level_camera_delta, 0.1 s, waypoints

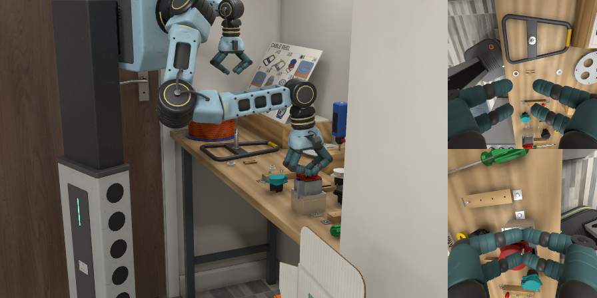R 217 464 1362, 15 99 2, -96 15 -24, 0, tips 19 -6 109, 19 7 109, -19 7 109, -19 -7 109. L 23 285 1894, 0 100 1, 95 0 30, 22, tips 19 19 109, 19 -19 109, -19 -19 109, -19 19 109. Base. Camera 575, 0 28 96, 100 1 0

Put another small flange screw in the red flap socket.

R500504500500500500501t500502499i500499498m500497498r500504498 L500500500500501500501t500500500i500500500m500500500r500500500 B500500500
